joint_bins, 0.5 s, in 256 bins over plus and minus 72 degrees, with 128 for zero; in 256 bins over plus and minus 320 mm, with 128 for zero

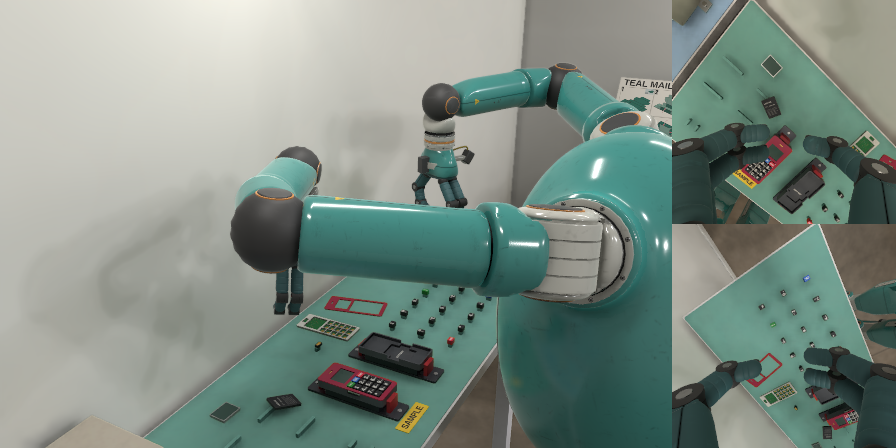R joints 80 79 -61 123 -82 89 91, 377 -249 996, 1 2 -100, -88 47 0, 41, tips 0 -31 131, 12 27 130, -12 27 130. L joints 94 58 -78 106 -92 87 18, 466 170 974, 11 9 -99, 64 -77 0, 32, tips 0 28 131, 12 -22 130, -12 -22 130. Torso joints 480. Base. Camera -147 1015 1555, 48 -79 -39, -86 -51 -2

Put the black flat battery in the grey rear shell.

128 128 128 128 128 128 128 82 128 128 128 128 128 128 128 128 128 119 126 122 131 115 124 155 68 128 127 128 128 128 128 128 128 128 128 128 128 128
